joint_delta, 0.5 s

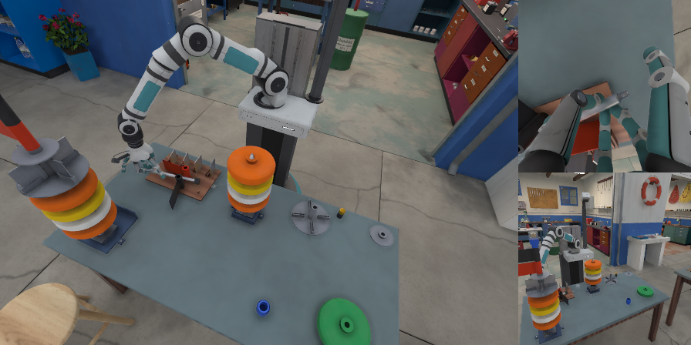R joints 45 53 88 0 39 120, 476 -422 69, 0 0 -100, -97 -25 0, 14, tips 0 -15 147, 89 -29 145, 8 12 147, -8 13 146, -90 -30 145. Torso joints 602. Base. Camera 1009 274 913, -65 -19 -74, -37 93 8

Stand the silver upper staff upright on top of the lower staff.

R495448535500519505486t500510495i499500500m498491496r502494497l501501500 B500500500
